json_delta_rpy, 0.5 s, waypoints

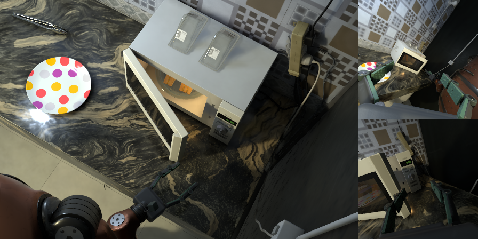R 144 -575 153, 42 -90 -13, -91 -42 -4, 79. L 426 82 388, 2 -100 -7, -95 -4 32, 138. Camera -191 -361 1601, 34 -16 -92, -28 -96 7

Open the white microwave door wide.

{"right": {"position": {"x": 54.1, "y": -87.3, "z": -11.2}, "rotation": {"roll": 1.0, "pitch": 2.5, "yaw": 19.9}, "grip": 0.46}, "left": {"position": {"x": 0.1, "y": -0.3, "z": 0.0}, "rotation": {"roll": 0.1, "pitch": 0.0, "yaw": 0.0}}}
